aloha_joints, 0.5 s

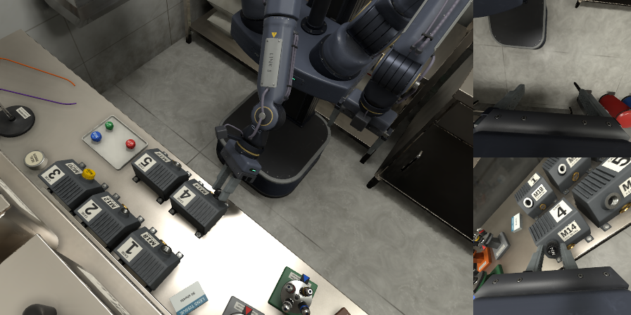R joints -51 78 -23 67 -56 27 -54, 625 157 78, 71 0 -71, -40 -82 -41, 33. L joints 2 3 -15 124 -25 49 -1, 316 325 164, 0 0 -100, 0 100 0, 110. Torso joints 467. Camera 893 351 840, -42 -26 -87, -64 77 8
[0.034, 0.061, -0.269, 2.173, -0.430, 0.850, -0.026, 1.00, -0.888, 1.353, -0.397, 1.176, -0.985, 0.465, -0.949, 0.30, 0.467]

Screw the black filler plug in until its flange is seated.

[0.034, 0.061, -0.269, 2.172, -0.430, 0.850, -0.026, 1.00, -0.893, 1.356, -0.412, 1.175, -0.950, 0.456, -0.854, 0.00, 0.467]
